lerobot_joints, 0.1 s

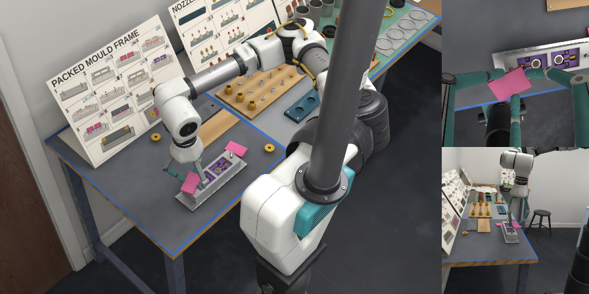R joints 71 38 -91 111 -114 90 23, 408 -106 906, 5 -13 -99, -63 -78 7, 40, tips 0 -25 199, 20 12 199, -26 15 200. Torso joints 469. Base. Camera -283 518 2182, 43 -46 -78, -73 -69 1
{"j1.pos": 71.2, "j2.pos": 37.7, "j3.pos": -91.1, "j4.pos": 110.5, "j5.pos": -113.9, "j6.pos": 90.0, "j7.pos": 23.1, "grip.pos": 23, "thumb_x.pos": 0.0, "thumb_y.pos": -24.9, "thumb_z.pos": 199.2, "index_x.pos": 20.3, "index_y.pos": 12.5, "index_z.pos": 198.5, "middle_x.pos": -25.8, "middle_y.pos": 15.0, "middle_z.pos": 199.8, "t1.pos": 468.6, "forward.pos": 0.0, "left.pos": 0.0, "turn_left.pos": 0.0}

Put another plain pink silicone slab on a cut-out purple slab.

{"j1.pos": 68.9, "j2.pos": 41.0, "j3.pos": -90.3, "j4.pos": 107.4, "j5.pos": -114.5, "j6.pos": 92.1, "j7.pos": 35.9, "grip.pos": 14, "thumb_x.pos": 0.0, "thumb_y.pos": -18.6, "thumb_z.pos": 198.0, "index_x.pos": 15.4, "index_y.pos": 10.1, "index_z.pos": 197.3, "middle_x.pos": -17.4, "middle_y.pos": 7.8, "middle_z.pos": 197.4, "t1.pos": 468.6, "forward.pos": -0.1, "left.pos": 0.1, "turn_left.pos": 0.0}
